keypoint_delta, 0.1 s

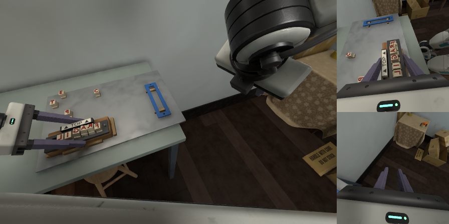R 218 247 265, 49 74 46, 68 0 -73, 35. L -290 399 211, 66 70 28, 37 2 -93, 75. Base. Camera 442, 0 81 59, 100 0 0

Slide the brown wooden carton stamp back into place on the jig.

R500500499 L493500481496500506504502488 B500500500
